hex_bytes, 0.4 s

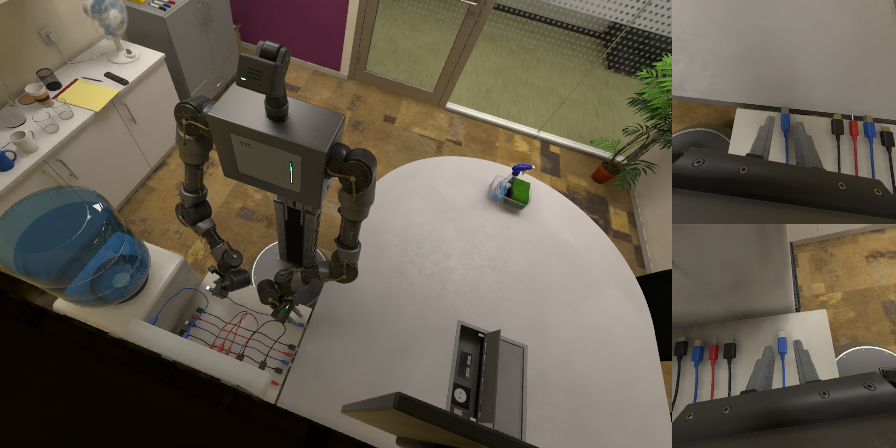R -372 1328 470, -60 79 14, 23 0 97, 27. L -15 1329 343, 56 79 -27, -43 0 -90, 27. Base. Camera 2128, 9 85 52, 99 -11 0

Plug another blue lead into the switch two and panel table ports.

8047FE8087BC7FA84EC128127FD80183B7EB7BAC12800800800
